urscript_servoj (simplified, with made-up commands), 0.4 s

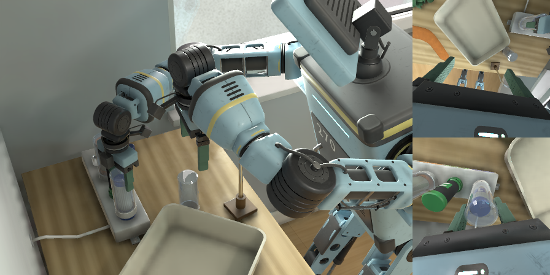R joints 102 27 -86 64 85 -89 -169, 609 -215 180, 0 0 -100, -44 90 0, 57. L joints 124 7 -75 75 -78 110 -107, 468 0 426, 0 0 -100, 0 -100 0, 110. Torso joints 476. Base. Camera 729 874 1201, -24 -73 -63, -95 32 -1
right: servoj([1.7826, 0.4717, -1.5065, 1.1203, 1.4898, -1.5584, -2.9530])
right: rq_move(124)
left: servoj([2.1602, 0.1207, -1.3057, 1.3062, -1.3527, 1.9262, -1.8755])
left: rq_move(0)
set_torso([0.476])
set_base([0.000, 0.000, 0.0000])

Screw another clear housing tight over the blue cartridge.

right: servoj([1.7685, 0.4679, -1.5081, 1.1129, 1.4814, -1.5461, -2.9563])
right: rq_move(148)
left: servoj([2.1599, 0.1196, -1.3065, 1.3018, -1.3537, 1.9261, -1.8789])
